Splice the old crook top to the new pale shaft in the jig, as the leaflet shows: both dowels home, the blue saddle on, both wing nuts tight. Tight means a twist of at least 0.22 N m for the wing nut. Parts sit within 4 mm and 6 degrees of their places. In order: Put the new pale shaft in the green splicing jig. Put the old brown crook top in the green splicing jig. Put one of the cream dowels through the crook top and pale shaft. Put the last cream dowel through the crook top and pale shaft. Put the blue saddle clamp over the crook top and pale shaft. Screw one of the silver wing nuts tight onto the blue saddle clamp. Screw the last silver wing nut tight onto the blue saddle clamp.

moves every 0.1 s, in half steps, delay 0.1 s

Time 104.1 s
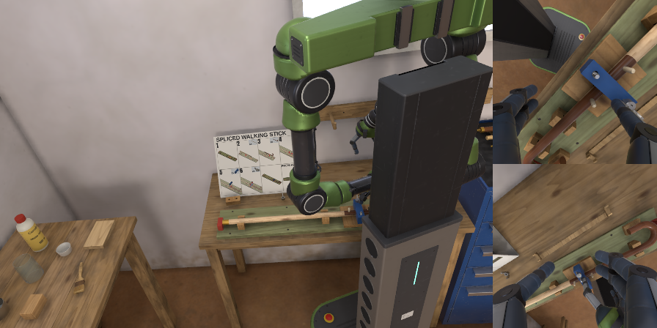C537 R590734557500600500588500453060t500461645i512538647m488538647e637693470 L585769508500600500445499584108t500562646i512437647m488438647e517697463

L455500547
L489500561t500502499
L521500561t500504499
L550500542
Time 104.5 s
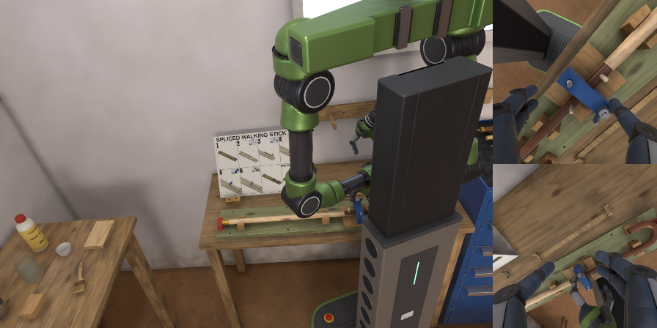C537 R590734556500600500588500453060t500461645i512538647m488538647e637693470 L579769516500600500445500583105t500560646i512437647m488438647e513697460

L563500517t500505499
L561500481
L546500455
L514500436
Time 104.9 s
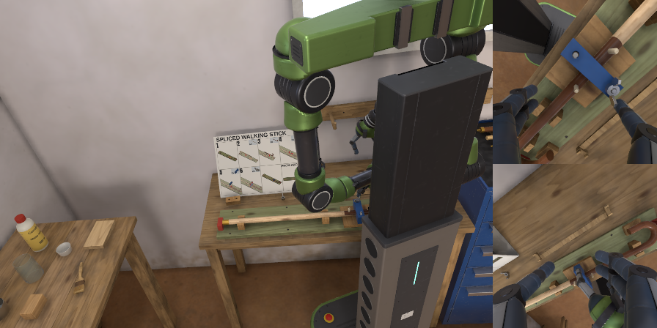C537 R590734557500600500588500453060t500461645i512538647m488538647e637693470 L588770518500600500445500583112t500567645i512437647m488438647e522697465

L484500435t500497501
L454500452
L436500477t500496501
L436500512
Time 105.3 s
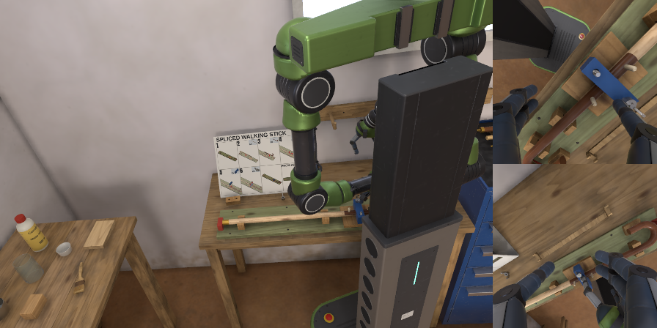C537 R590734557500600500588500453060t500461645i512538647m488538647e637693470 L586769508500600501445499584110t500565645i512437647m488438647e518697463

L448500541t500499500
L480500560
L512500564t500503500
L544500549t500503499
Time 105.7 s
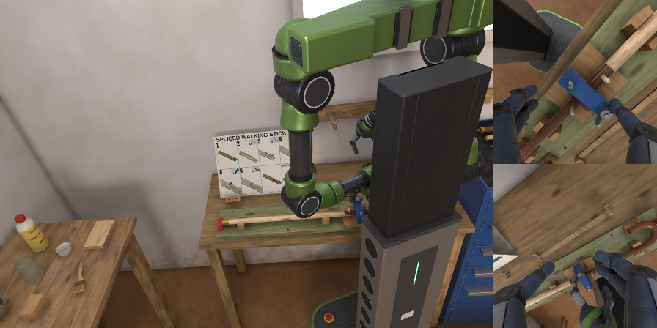C537 R590734556500600500588500453060t500461645i512538647m488538647e637693470 L578770515500600500445500583106t500561646i512437647m488438647e513697460

L560500525t500504499
L563500489
L552500459
L524500438
